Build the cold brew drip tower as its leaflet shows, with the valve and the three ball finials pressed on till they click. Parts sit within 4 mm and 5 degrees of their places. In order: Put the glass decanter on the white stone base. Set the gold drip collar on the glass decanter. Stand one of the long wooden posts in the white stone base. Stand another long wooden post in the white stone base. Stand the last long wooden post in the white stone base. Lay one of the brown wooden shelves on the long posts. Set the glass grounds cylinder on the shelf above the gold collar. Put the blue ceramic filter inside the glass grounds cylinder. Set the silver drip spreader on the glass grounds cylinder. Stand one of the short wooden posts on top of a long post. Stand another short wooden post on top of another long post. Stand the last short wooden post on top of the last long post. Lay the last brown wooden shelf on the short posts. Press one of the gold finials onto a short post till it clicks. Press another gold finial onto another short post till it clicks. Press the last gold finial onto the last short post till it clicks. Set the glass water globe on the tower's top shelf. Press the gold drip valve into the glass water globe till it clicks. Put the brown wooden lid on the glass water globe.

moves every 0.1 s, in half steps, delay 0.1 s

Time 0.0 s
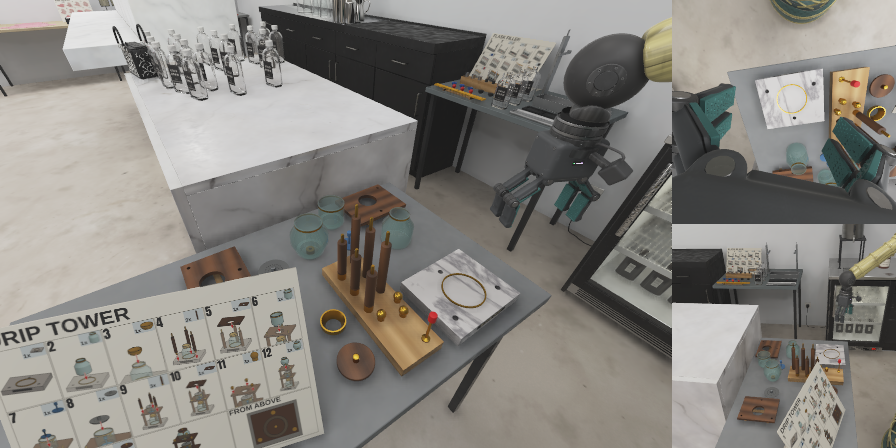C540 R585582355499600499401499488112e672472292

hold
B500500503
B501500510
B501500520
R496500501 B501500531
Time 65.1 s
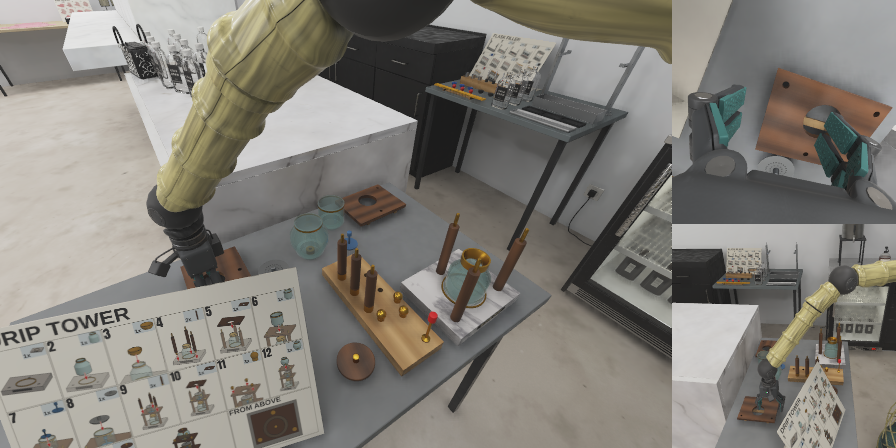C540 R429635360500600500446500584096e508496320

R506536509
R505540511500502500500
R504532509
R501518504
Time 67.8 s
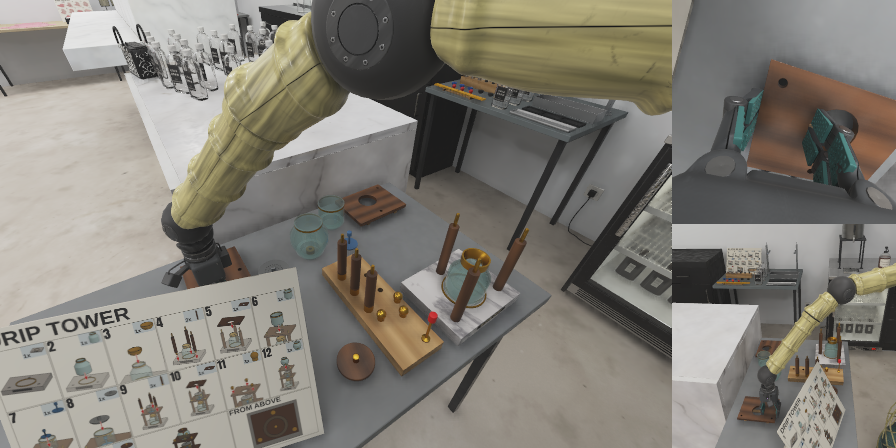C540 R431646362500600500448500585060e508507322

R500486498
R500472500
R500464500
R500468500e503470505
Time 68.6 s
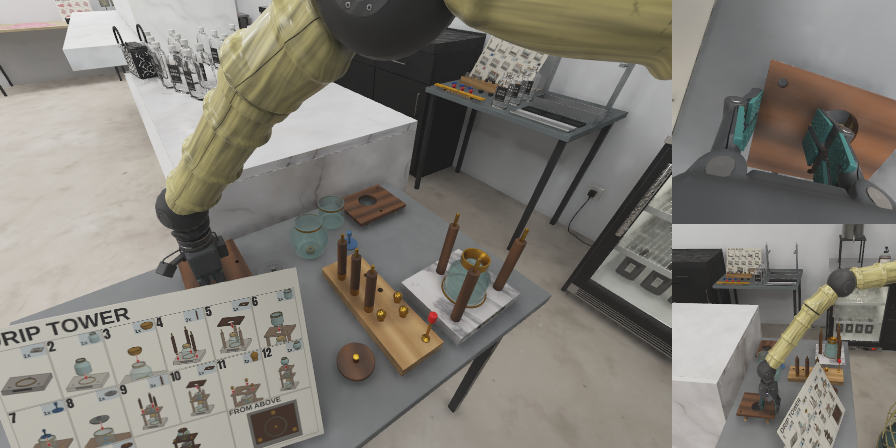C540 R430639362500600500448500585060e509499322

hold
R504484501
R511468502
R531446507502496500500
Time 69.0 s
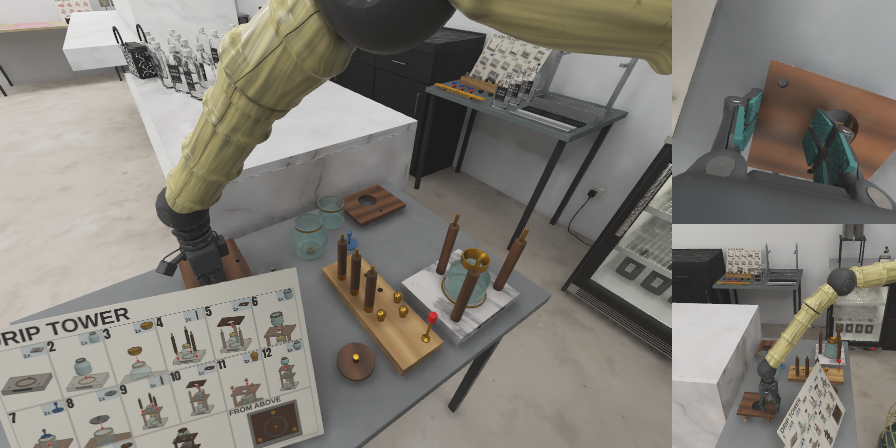C540 R431636362500600500448500585060e509495323

R554432509502490500500
R573426511500482500500
R585430512500474498500
R591436517500470498500
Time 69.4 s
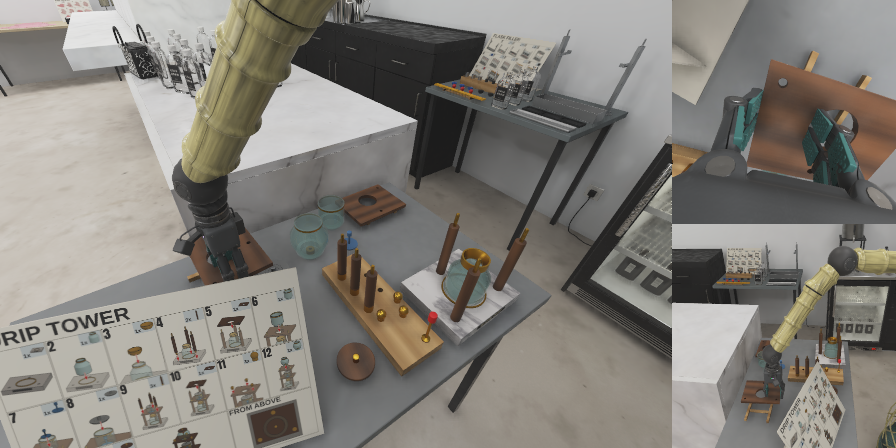C540 R444623364499600500439499579060e513478325

R592438515500466498500e556410542
R594440514500466498500e561414541
R596442514500466498500e562420536
R598448515501466496500e564426536
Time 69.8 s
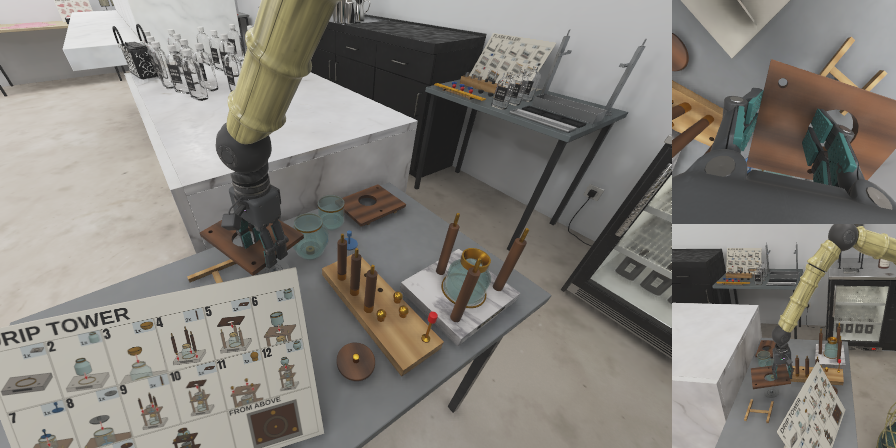C540 R464610367499600500421499561060e525457334

R598450515501466498500e568432535
R600454515500466498500e570436532
R604458512500466498500e574440531
R604460512500466498500e576444531
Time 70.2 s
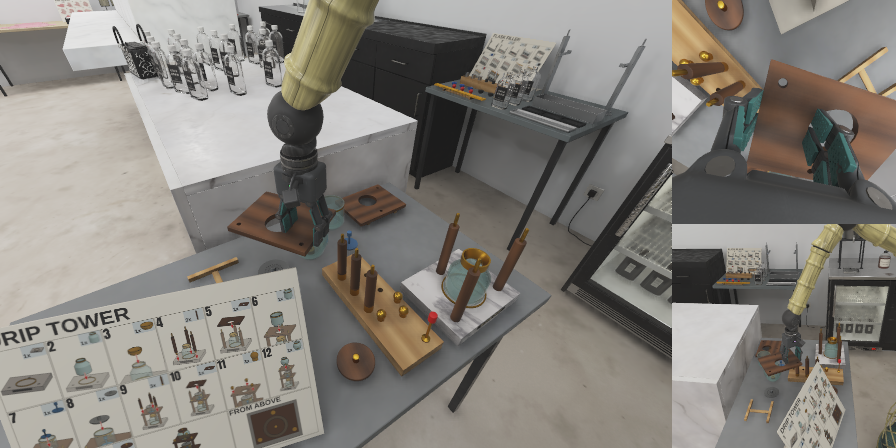C540 R486600370499600500408499539060e540442341

R606464511500466498500
R604466512500466498500
R606470513501466498500
R608474511501466498500
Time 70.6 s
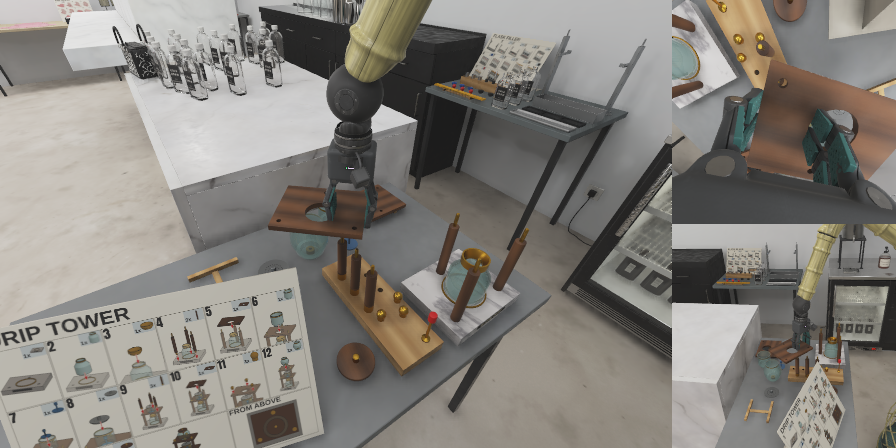C540 R511592372499600500401499510060e561427348

R610476510500466498500e587466528
R610478510500466498500e592470529
R610480510500466498500
R609482508500468498500
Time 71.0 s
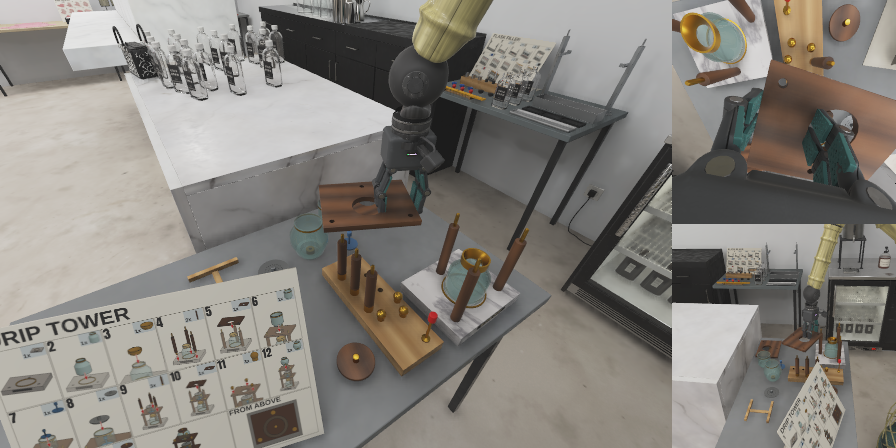C540 R532588374500600500401500487060e576422353

R607484509501468498500
R609488508502466500500
R611492508500466498500e597488517
R612498510500470498500
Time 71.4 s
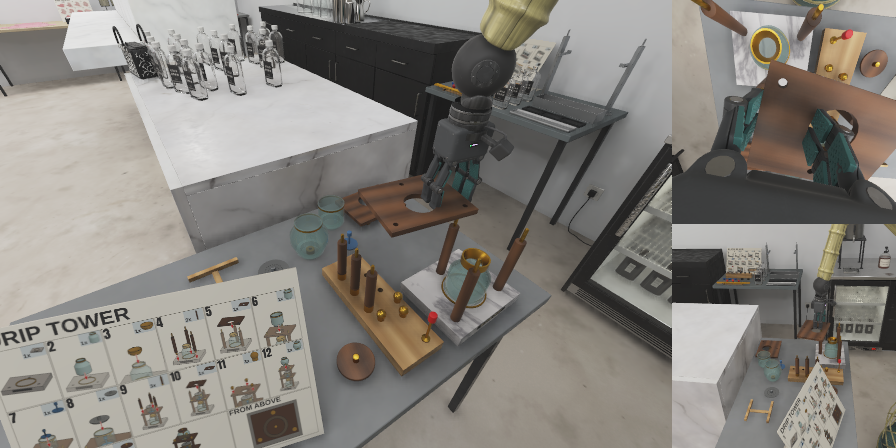C540 R559585376500600500409500459060e601416357

R608504511500474498500
R595516508501482498500
R575526504501490498500
R544528504500494500500
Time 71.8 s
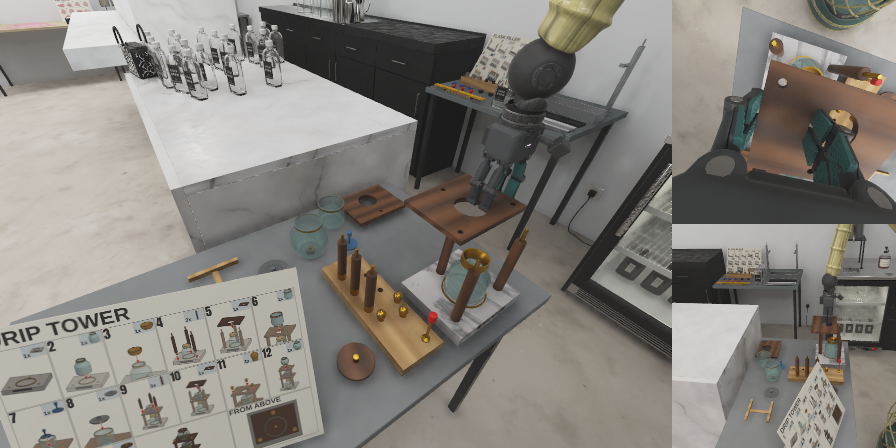C540 R578588377500600500416500446060e611416359

R521526503500498500500
R509516502
hold
hold
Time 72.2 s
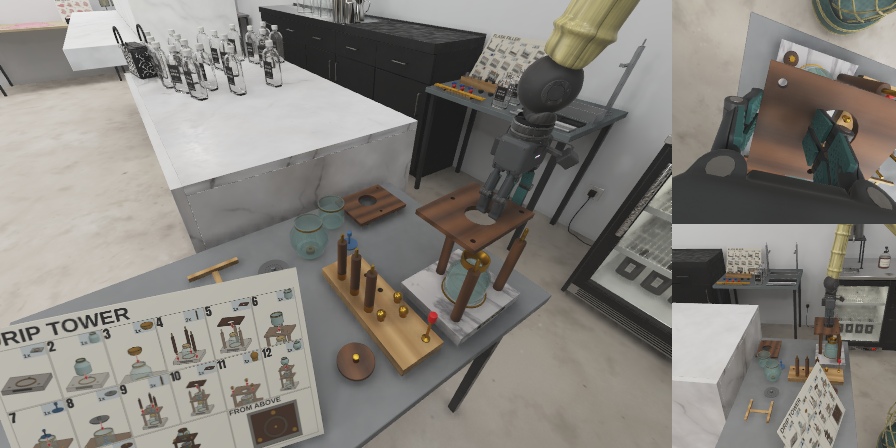C540 R583593378500600500416500445060e610419361

hold
hold
hold
R500500498
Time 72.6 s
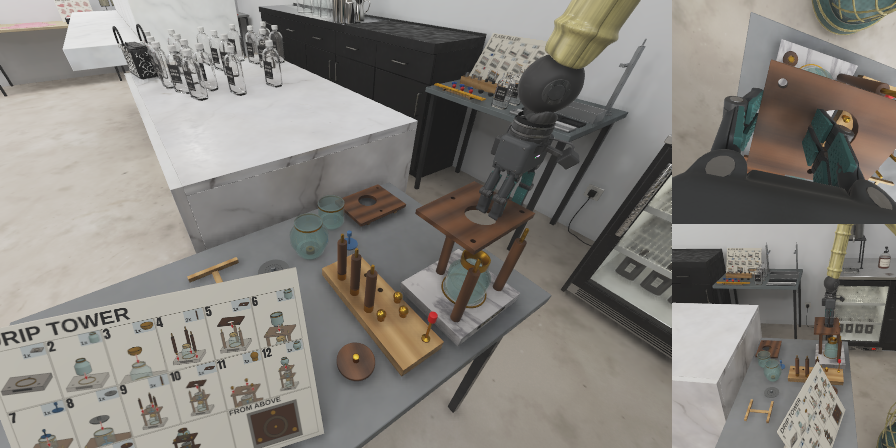C540 R583593378500600500416500445060e609419361

R502500493
R503500489
R503500489
R503502489
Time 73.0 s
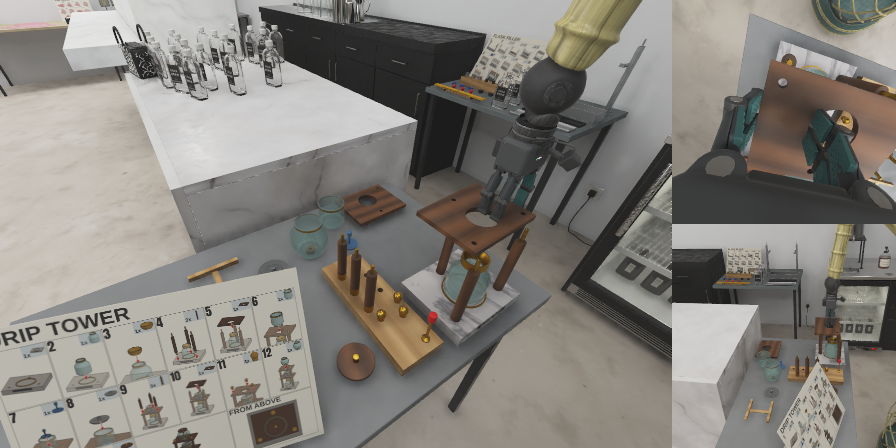C540 R583593377500600500416500445060e608418361

R504502491
R506502490
R505502488
R503502489
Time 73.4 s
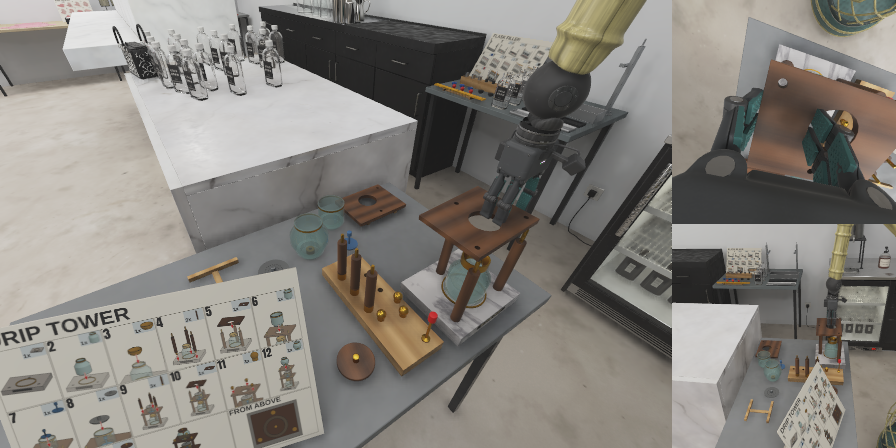C540 R584594375500600500416500445060e605418360

R503502489498498500500
R504504491
R504506493
R503508495
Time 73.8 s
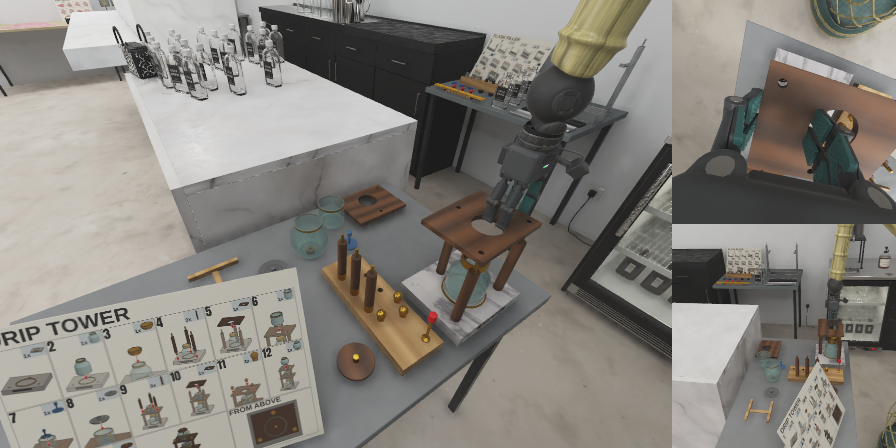C540 R585595373500600500417500444060e603419360

R499508496
R498508499
R500508498
R500508500
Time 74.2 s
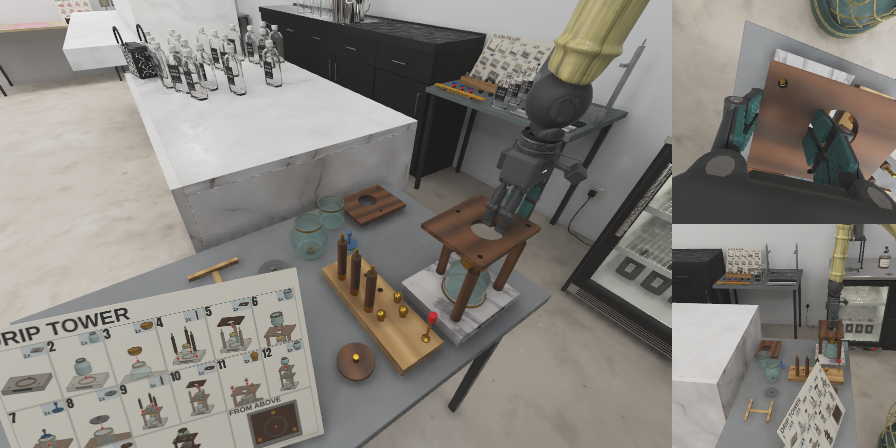C540 R585598372500600500417500445060e600420361

R500508500
R500510498
R500510498
R500508498
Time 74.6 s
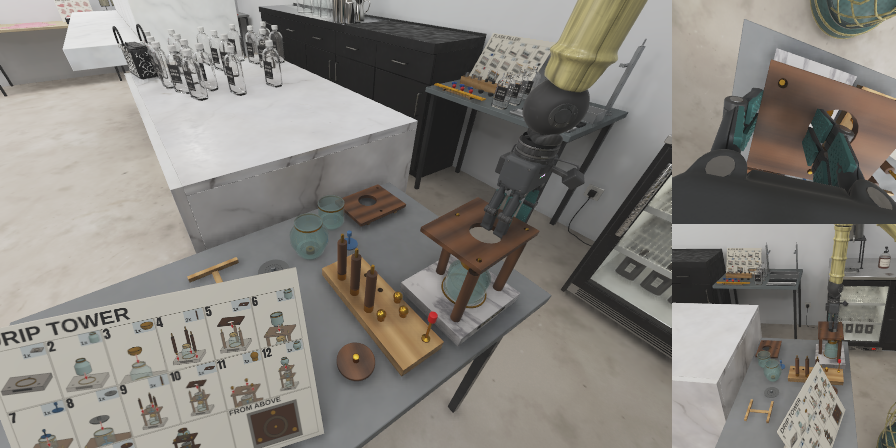C540 R585600372500600499417500445060e597422362

R500508498
R500510498
R500510498
R500508500
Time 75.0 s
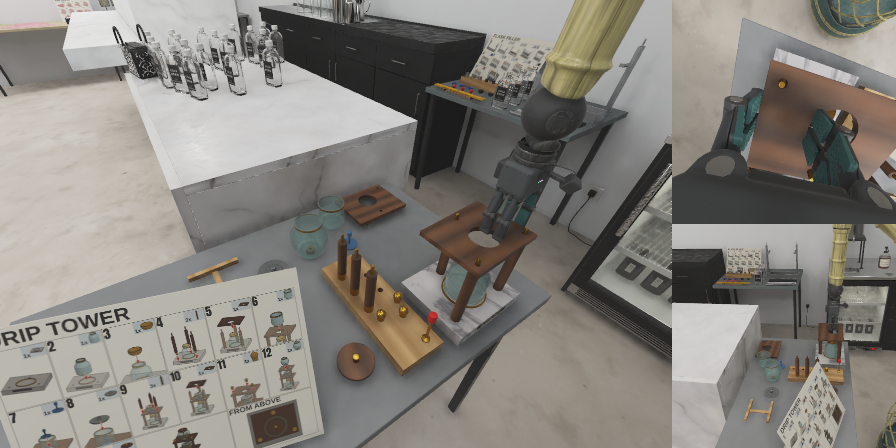C540 R585603372500600499417500445060e593425362

R498508500
R500508498
R500508498
R500506498
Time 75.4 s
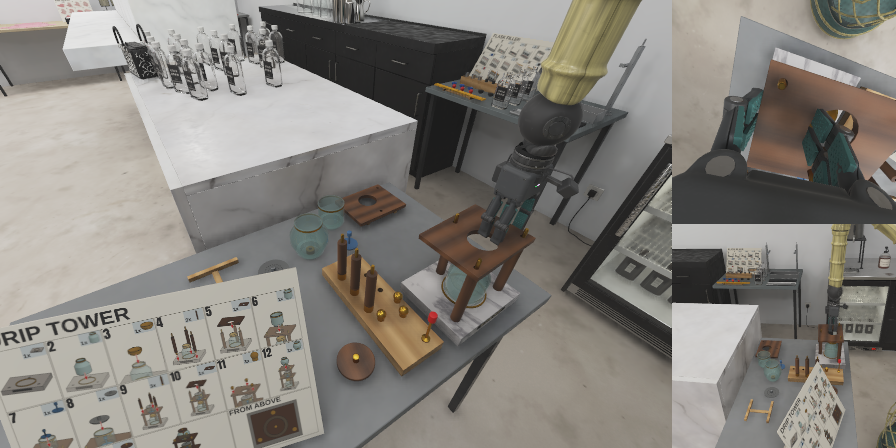C540 R585605372499600499417499445060e592427364

R500498500500500500500
R500496500
hold
hold
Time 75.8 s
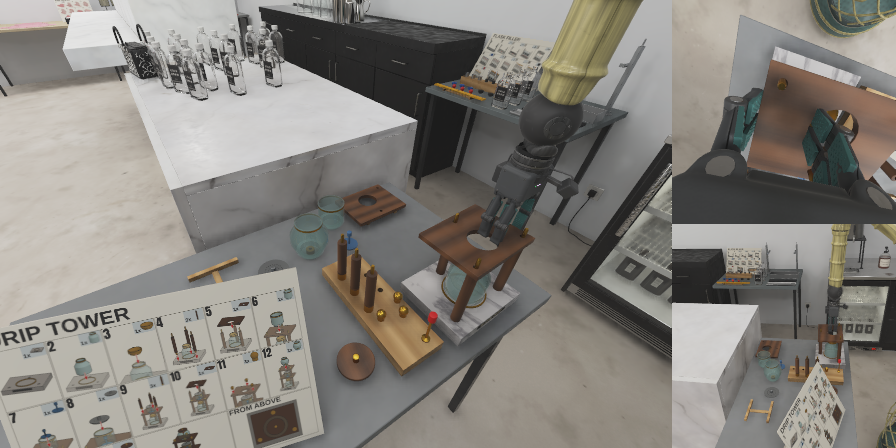C540 R585605373500600499417499445060e592427364

hold
hold
R500500498502500500532
hold
hold
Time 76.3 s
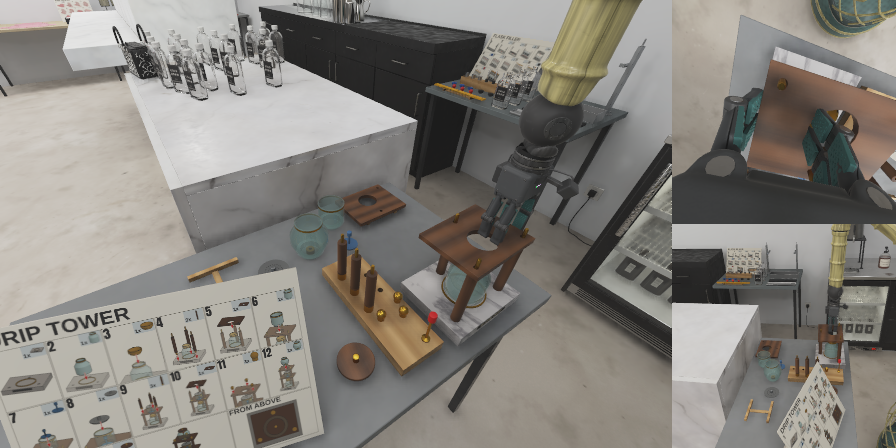C540 R585605372500600500417500445064e590427363

hold
hold
hold
hold
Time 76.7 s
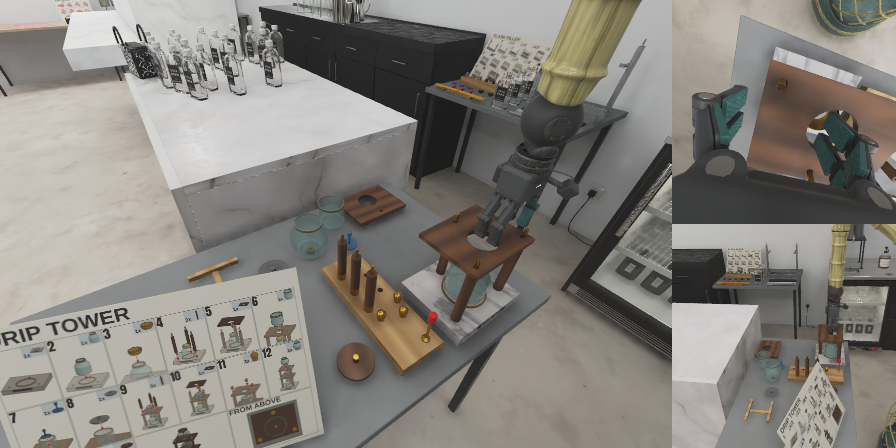C540 R585605372500600500417500445092e590427363

hold
hold
R500486498
R498470500
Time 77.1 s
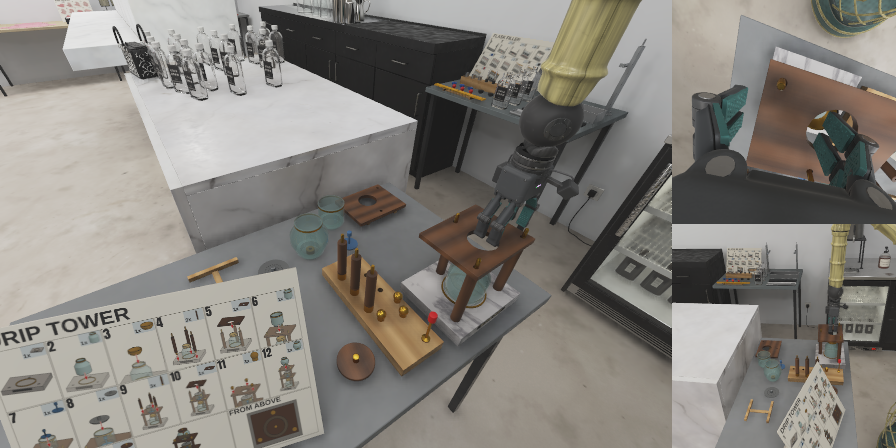C540 R585605372500600500417500445092e589427363

R489452507
R475444516500500500510
R450452533
R426470549
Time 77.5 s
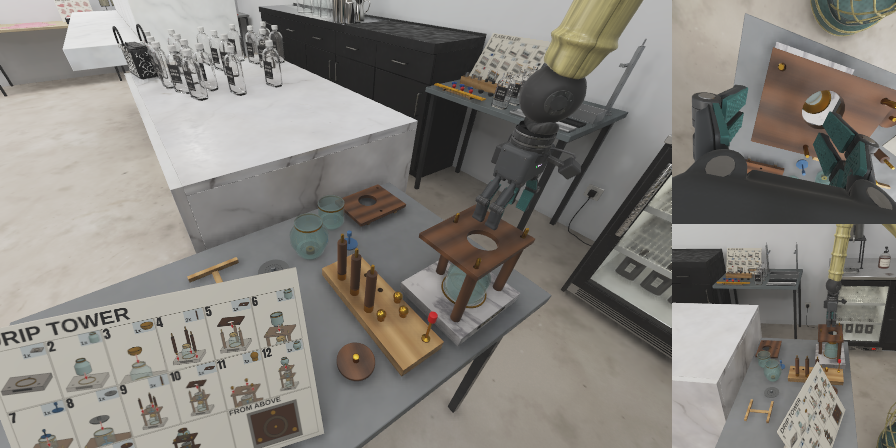C540 R581594375500600500417500444095e602420360

R413490556e521526526
R411502557e501538531
R413510556e485544530
R414516554e475550531
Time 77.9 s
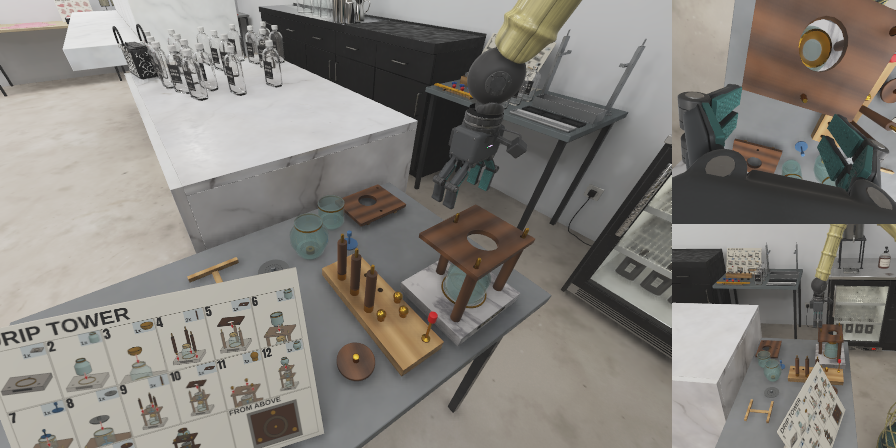C540 R563592388500600500417500444102e608424365

R414522554e469554532
R412526554e464556529
R414528554e459558526
R416528553e459560525
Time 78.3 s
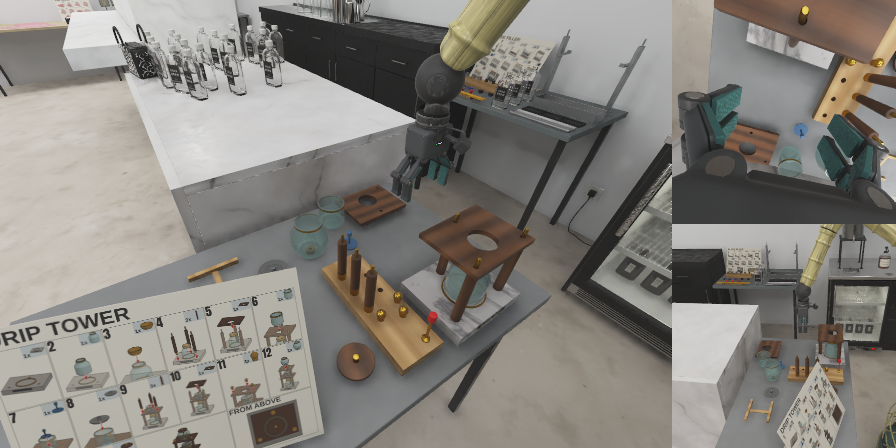C540 R544597400501600499417500445103e602435372

R414528554e456564523
R414532554e451566518
R416534553e448566515
R416536551e448570513
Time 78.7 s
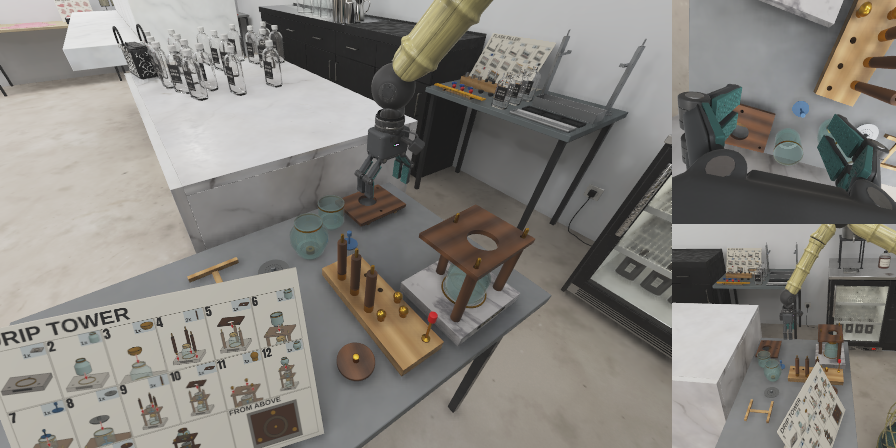C540 R525604413501600499417500445102e592450377

R416536551502502501500e443574510
R418540551e442578506
R419544549e443584504
R423550548
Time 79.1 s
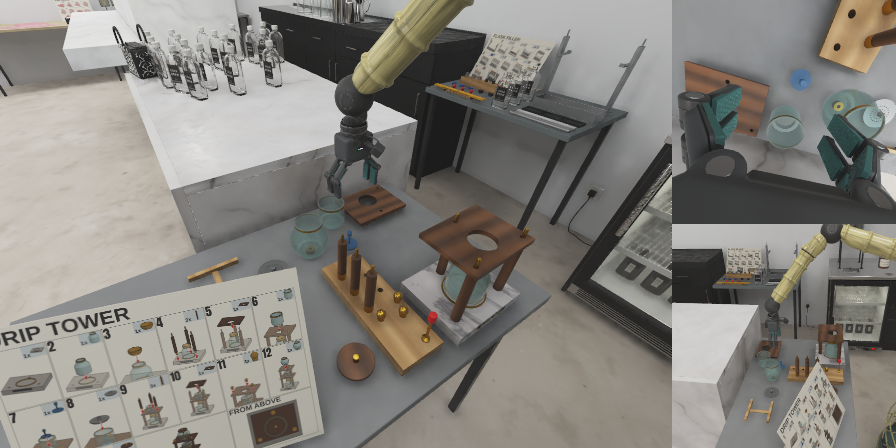C540 R508612425501600499416500446102e579466380

R434552541
R449552529
R469542516
R487530505
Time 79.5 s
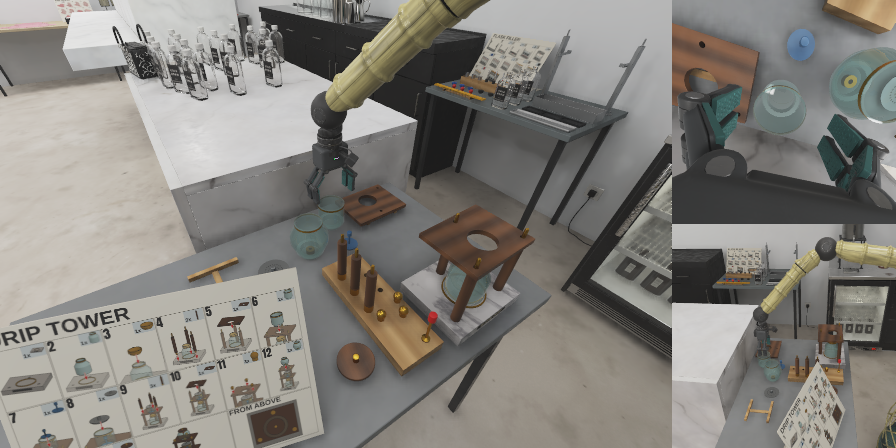C540 R495623434501600499416500446103e568485379

R496516501
hold
hold
hold
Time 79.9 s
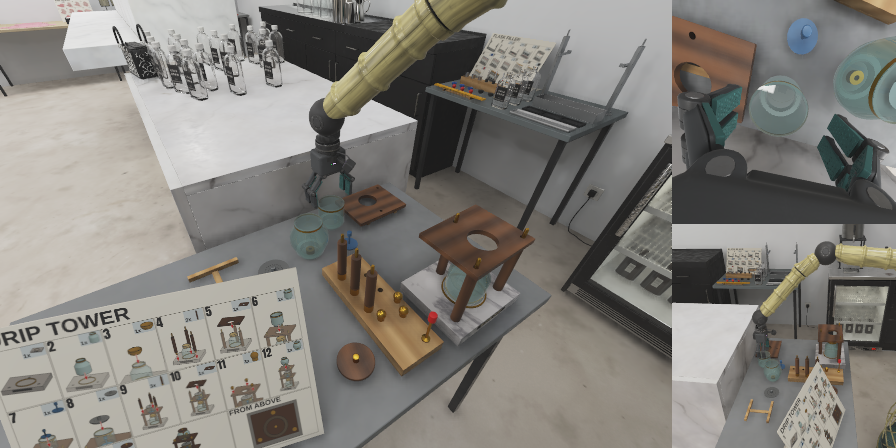C540 R494626435500600500416500446102e566490378

R502508501
R505516505
R505526505
R503532503
